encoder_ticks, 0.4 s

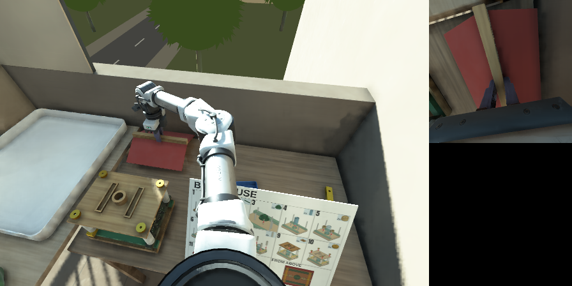R joints 0 87 -99 54 -87 81 -31, 839 298 102, 0 0 -100, 99 -10 0, 17. Torso joints 666. Base. Camera 250 7 718, 68 6 -73, 9 -100 0
2053,3035,923,2660,1058,2968,1697,17,666,0,0,2048

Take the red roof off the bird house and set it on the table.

2052,3035,923,2659,1058,2968,1697,45,666,0,0,2048
